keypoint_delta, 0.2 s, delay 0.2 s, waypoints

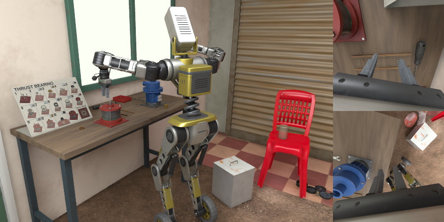R 117 329 2038, 0 100 0, 99 0 -16, 24. L -429 459 1795, -1 100 0, -61 0 79, 51. Base. Camera 591, 0 31 95, 100 0 0

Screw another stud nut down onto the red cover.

R499500500500500500500500500 L498500498498500504505500498 B498500476
